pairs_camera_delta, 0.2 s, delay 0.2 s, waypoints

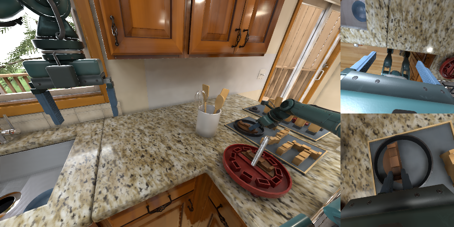R 489 84 672, -24 54 81, 88 -22 41, 21. L -200 2 276, 0 88 48, 95 -15 28, 110. Base. Camera 435, 0 -88 -48

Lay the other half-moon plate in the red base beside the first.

R: position x=-24 y=-49 z=-37 rotation rx=+0.0 ry=-5.3 rz=-2.9 grip=-11 | L: position x=+0 y=+0 z=+0 | base forward=+0 left=+0 turn_left=+0.0
